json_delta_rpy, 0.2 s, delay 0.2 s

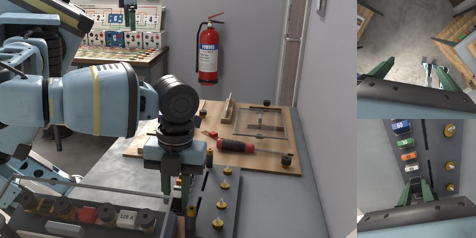R 303 -611 847, 1 0 -100, 85 -52 1, 25. L 418 370 1046, 0 0 -100, 0 -100 0, 110. Base. Camera 128 -1147 1255, 29 87 -39, 95 -32 0

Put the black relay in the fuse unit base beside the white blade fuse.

{"right": {"position": {"x": 0.0, "y": -0.1, "z": -7.2}, "grip": 0.00}}
